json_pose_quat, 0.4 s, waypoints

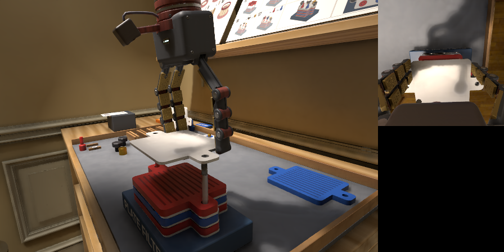R 496 9 149, 11 1 -99, 16 -99 0, 119. Camera 350 -313 252, 38 90 -23, 92 -39 -4
{"arm": {"position": [0.496, 0.009, 0.149], "rotation": [0.002, -0.995, -0.079, -0.053], "gripper": 0.119}}

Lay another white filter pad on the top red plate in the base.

{"arm": {"position": [0.496, 0.010, 0.141], "rotation": [0.005, -0.996, -0.079, -0.052], "gripper": 0.115}}
